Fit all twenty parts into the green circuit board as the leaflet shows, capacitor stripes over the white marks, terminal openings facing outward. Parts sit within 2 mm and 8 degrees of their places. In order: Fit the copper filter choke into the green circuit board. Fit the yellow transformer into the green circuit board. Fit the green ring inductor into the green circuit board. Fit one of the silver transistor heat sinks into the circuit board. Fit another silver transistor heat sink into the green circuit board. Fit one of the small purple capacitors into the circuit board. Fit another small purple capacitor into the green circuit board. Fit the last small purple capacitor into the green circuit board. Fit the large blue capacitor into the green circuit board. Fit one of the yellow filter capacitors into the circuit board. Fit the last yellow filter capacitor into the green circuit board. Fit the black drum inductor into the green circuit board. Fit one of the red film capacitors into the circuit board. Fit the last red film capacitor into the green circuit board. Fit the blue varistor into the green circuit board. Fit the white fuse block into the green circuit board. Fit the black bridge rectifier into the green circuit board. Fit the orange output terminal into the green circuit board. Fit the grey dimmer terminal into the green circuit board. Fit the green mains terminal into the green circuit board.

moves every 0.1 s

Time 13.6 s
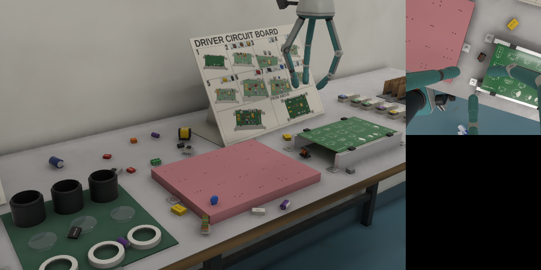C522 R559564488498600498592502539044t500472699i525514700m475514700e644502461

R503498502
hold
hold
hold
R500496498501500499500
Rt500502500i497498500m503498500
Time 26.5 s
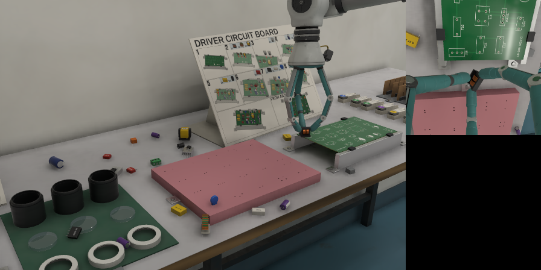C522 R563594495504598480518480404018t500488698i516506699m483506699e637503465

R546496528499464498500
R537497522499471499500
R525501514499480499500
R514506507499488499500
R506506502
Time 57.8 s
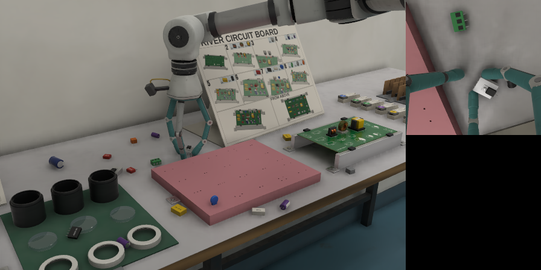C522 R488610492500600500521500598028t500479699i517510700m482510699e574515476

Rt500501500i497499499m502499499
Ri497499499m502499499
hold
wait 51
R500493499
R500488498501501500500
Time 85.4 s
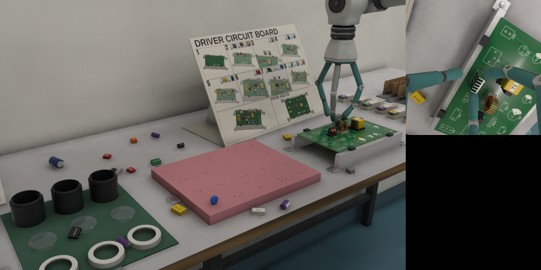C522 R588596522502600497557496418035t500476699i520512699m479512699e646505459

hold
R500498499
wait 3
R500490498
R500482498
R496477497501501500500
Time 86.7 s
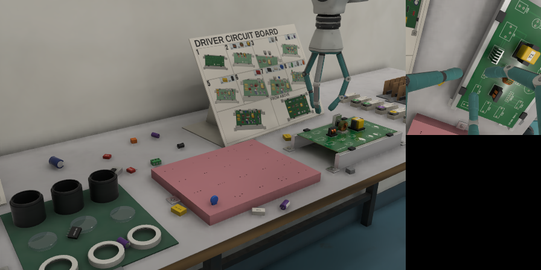C522 R577589518502600497551497414037t500476699i522513700m479513700e643504462

R432504475501512500500
R431504474501512500500
R431505475500512500500
R431504475500512501500
R430504474500513501500
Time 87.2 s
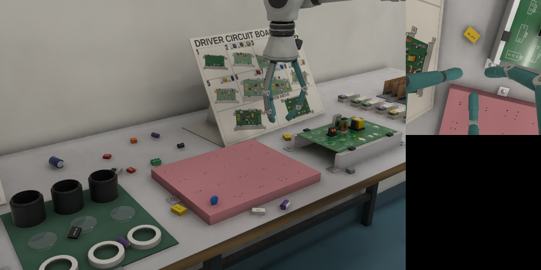C522 R544592507501600498533497406037t500476699i522513700m479513700e626506471

R430504474501513501500
R430504474501513500500e446505515
R431504474501512500500e442504513
R431504475501512500500e440504510
R431504474501512501500e439505507
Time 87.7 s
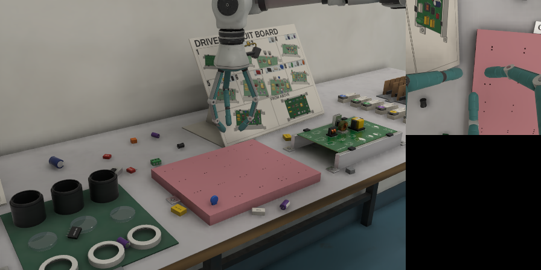C522 R513595496501600499514498401037t500476699i522513700m479513700e601508477

R431504474501513501500e439506503
R431504474501513501500e438507499
R431504474501512501500e434506496
R431504474501512501500
R430504475501512501500
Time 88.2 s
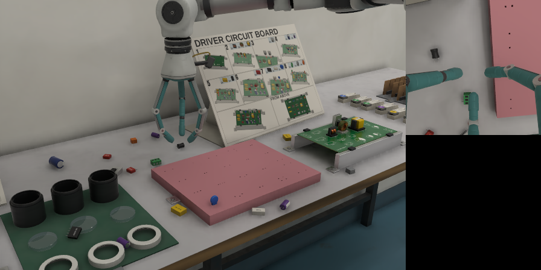C522 R483597486501600499495499400037t500476699i522513700m479513700e573510477

R431503475501512501500
R432504474500512501500
R436504475501512501500
R445506479501510501500
R457508483501508501500
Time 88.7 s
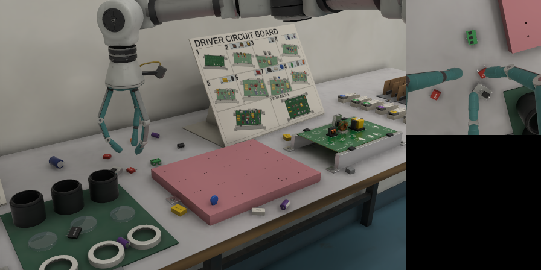C522 R457599477500600500479500402037t500476699i522512700m479513700e545513467

R474513489
R486517494
R495513497501501500500
hold
hold
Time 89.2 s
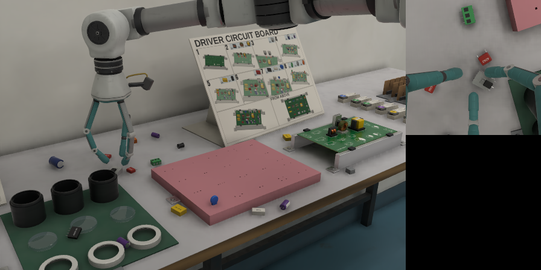C522 R449605474500600500475500403037t500476699i522512700m479513700e537516462

hold
R501505499
R501511499
R501513499
R501511498t500502501i497498500m503498500
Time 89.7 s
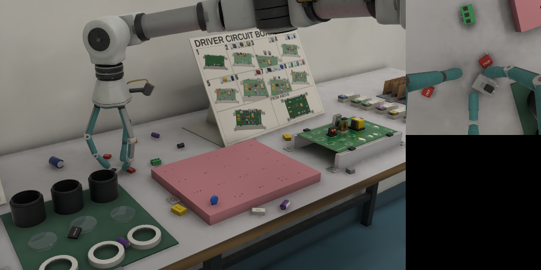C522 R450609474500600500475500403037t500476699i522512700m479513700e537518462

R501506498t500504501i495497500m505497500
Rt500505500i495497500m505497500
Rt500503499i498499499m502498499
Rt500503499i497498499m503498499
Ri497499499
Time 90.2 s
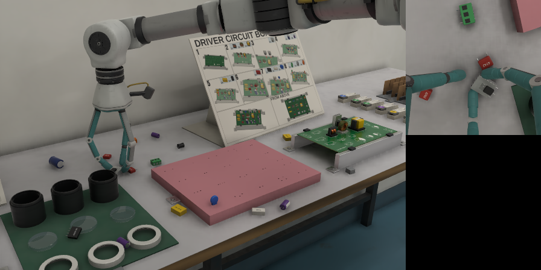C522 R450610474500600500475501403026t500481699i518509699m483509699e537519462

hold
hold
hold
R500499499
hold
hold
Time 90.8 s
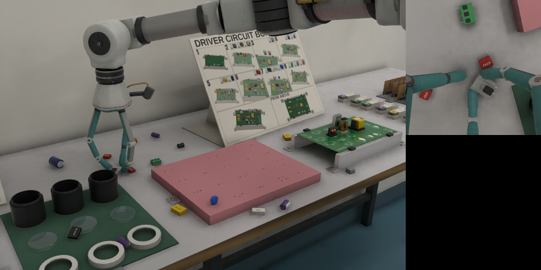C522 R449610474500600500475501403025t500482699i517509699m483509699e536519462

hold
R501491499
R501485499
R502481498500497501500
R504482497500492500500
R507487496500482500500
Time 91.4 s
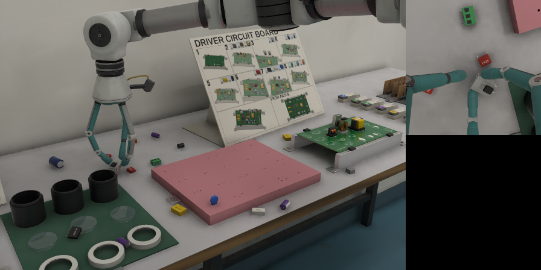C522 R450605474500600500479500402025t500482699i517509699m483509699e538517463

R510492495500474500500
R513495494500468500500
R514496493500466500500
R514496493500466500500
R513497492500466499500
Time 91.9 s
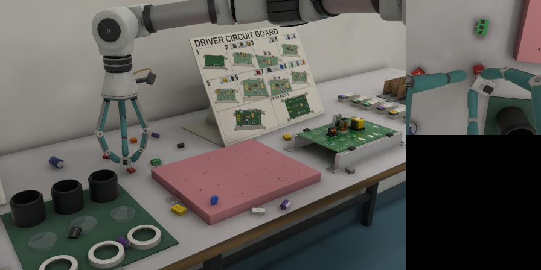C522 R455603472500600500523500403025t500482699i517509699m483509699e543515466

R513496492500466499500
R513496491500465499500
R514496491500465500500
R515497491499465500500
R515497491499465500500
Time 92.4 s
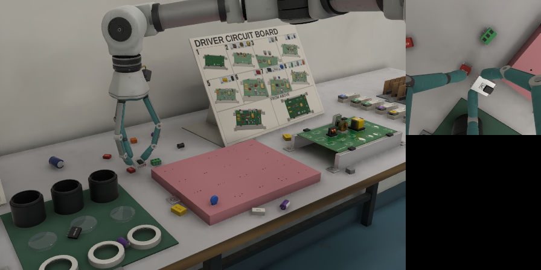C522 R461603469500600500569500427025t500482699i517509699m483509699e549515469

R515497491500465500500e511497505
R514496491500466500500e512496505
R514496491500467500500e512495505
R513497492500471499500e511498504
R510497493500477499500
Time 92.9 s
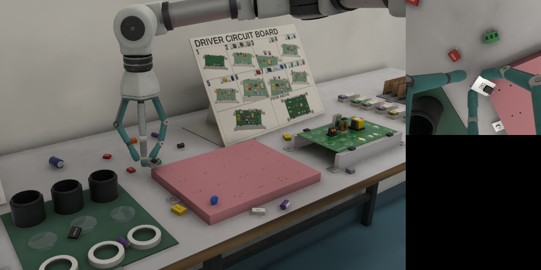C522 R467602466500600500595500470025t500482699i517509699m483509699e554513471

R507498495500486500500
hold
R502499498500498500500
hold
hold
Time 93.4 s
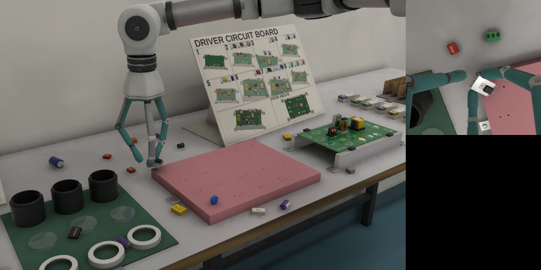C522 R468602465500600500598500482025t500482699i517509699m483509699e556513472

R499501499499500496500
R497504499498500491500
R496509499498500488500
R496511499498500487500
R499510499499500491500
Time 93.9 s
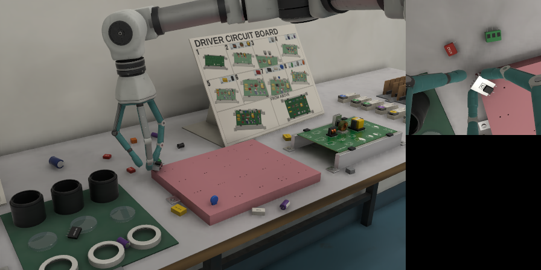C522 R468604465512599498598487482025t500482699i517509699m483509699e547514468

R500507499
hold
R501500499
R500494499500500500500
R500487499
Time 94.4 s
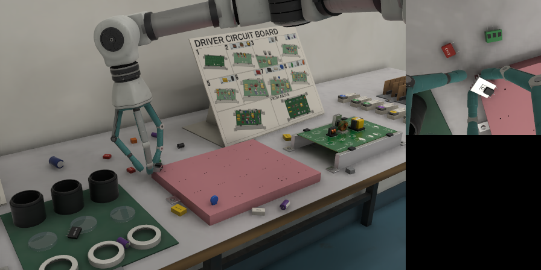C522 R468606465517599497597483482025t500482699i517509699m483509699e544515466

R501484501502503501500
R504484503504506503500
R509489510509514508500
R514493517513522513500
R520496523516531518500
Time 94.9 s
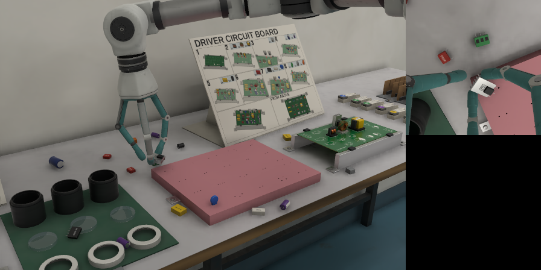C522 R470601469509600504594493467025t500482699i517509699m483509699e551512470

R523497526517535522500
R524498527515537525500
R523499525513535526500
R519499519509528522500
R513500513506519516500
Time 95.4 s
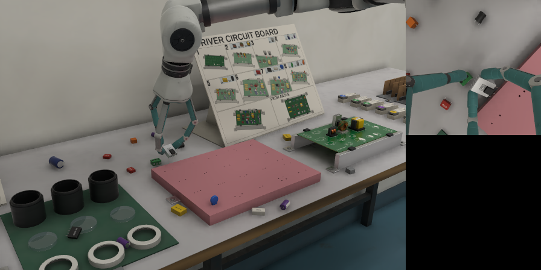C522 R478601482482594528562533429025t500482699i517509699m483509700e576510477

R507503505503511509500
R504508499
R503512496
R503512495
R503507496496500497500
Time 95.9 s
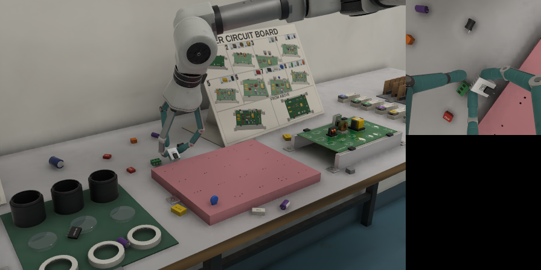C522 R480604483478592532552539424025t500482699i517509699m483509700e579512477

R502499497491500494500
R500493499485500490500
R500491499482500487500
R500491499480500486500e476498497
R500491498479500486500e472503495
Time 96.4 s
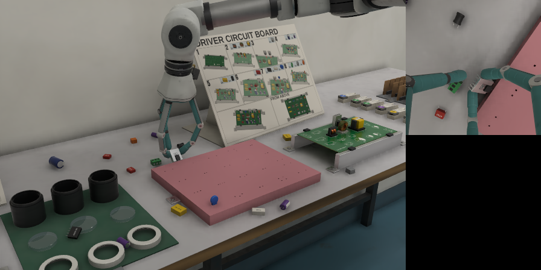C522 R481604482492599512556515418025t500482699i517509699m483508699e574512477

R500492498479500486500e468506493
R501494497479500486500e466509491
R501496497481500487500
R501497497484500490500
R501498497490500494500
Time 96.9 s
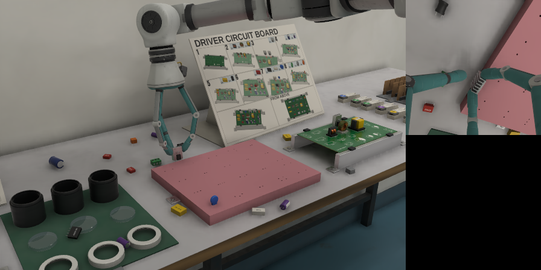C522 R482602479512598482555479419025t500482699i517509699m483508699e560515473

R501497498
R499492501
R497485504
R498477504
R502473503
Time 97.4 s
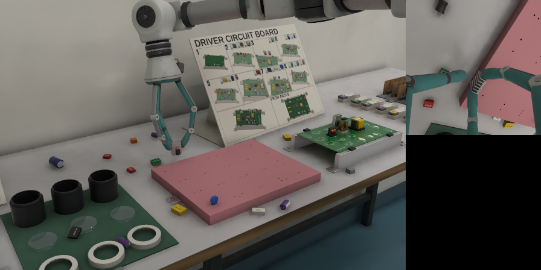C522 R482598480514597478555474421025t500482699i517509699m483508699e557514472

R512476505501500500500
R524483509502500501500
R540489515503500502500
R554491520503500503500
R564491524504500504500
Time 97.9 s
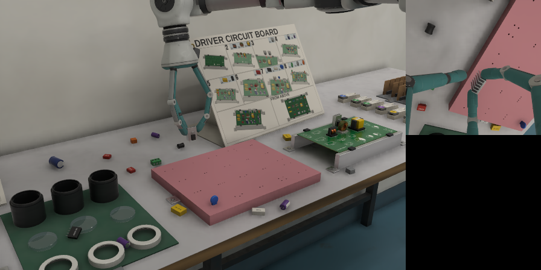C522 R491591485513597481555477420025t500482699i517509699m483508699e571510476

R568491525504500504500
R569491526504500504500
R570491525504499503500
R570491525504499503500
R570491525504500504500
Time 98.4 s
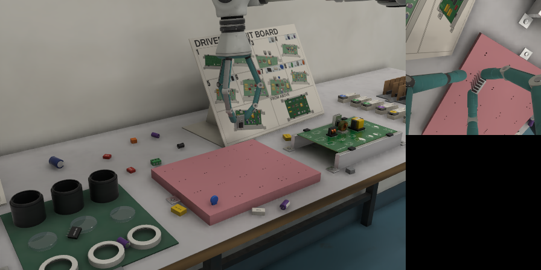C522 R523588498506599488557486419025t500482699i517509699m483508699e603507477

R570491526504500504500
R570491525504500504500
R570492525504500503500
R570492525504500503500
R570491525504500503500e550497476
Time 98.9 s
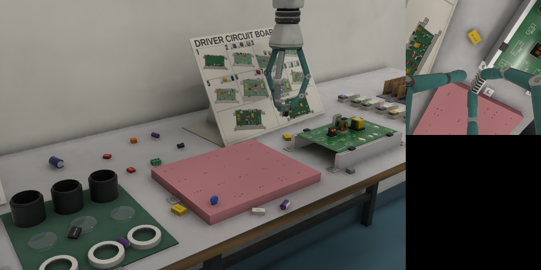C522 R553585510500600494557495418025t500482699i517509699m483508699e630505469

R570491524504500504500e547499474
R570491524504500504500e543500474
R570492524504500503500e538501474
R565494522504500503500
R559500520504500503500
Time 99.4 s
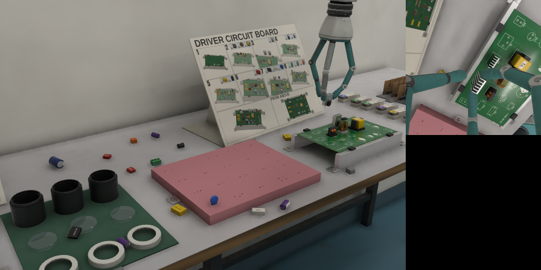C522 R583582522494600499558503418025t500482699i517509699m483508699e649505457

R548512516
R537524512503500502500
R521529507
R511527502
R503517499
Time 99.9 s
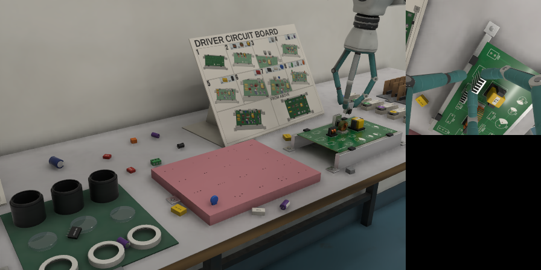C522 R597590528491600502557507418025t500482699i517509699m483508699e654505452

hold
hold
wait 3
R499498499
hold
hold
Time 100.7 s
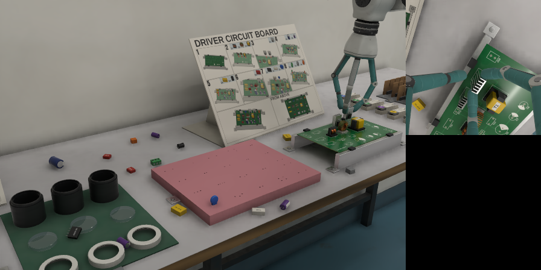C522 R597594528491600503557507418025t500482699i517509699m483508699e654505453

hold
hold
R499499500496500498500t500502499i495498498m505498498
R498501501492499497500t500503499i494497498m506498498
R497503502490499496500
R497504502491499496500
